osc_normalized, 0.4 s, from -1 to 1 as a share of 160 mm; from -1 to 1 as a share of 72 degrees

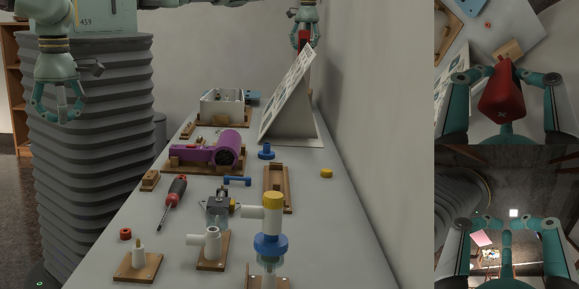R 404 -279 149, 0 0 -100, 16 -99 0, 13, tips 0 -15 133, 13 7 132, -13 8 133. L 304 762 242, -1 -1 -100, -43 90 -1, 41, tips 0 26 145, 28 -16 146, -24 -14 145. Base. Camera 1286 -687 396, -67 67 -31, 70 71 1

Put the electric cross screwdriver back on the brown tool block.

[0.000, 0.000, 0.000, 0.000, 0.000, 0.000, 0.81, 0.000, 0.000, 0.000, 0.000, 0.000, 0.000, 0.000, 0.000, 0.000, 0.014, 0.001, -0.140, -0.006, -0.006, 0.000, 0.63, 0.000, 0.000, 0.000, 0.000, 0.000, 0.000, 0.000, 0.000, 0.000, 0.000, 0.000, 0.000]
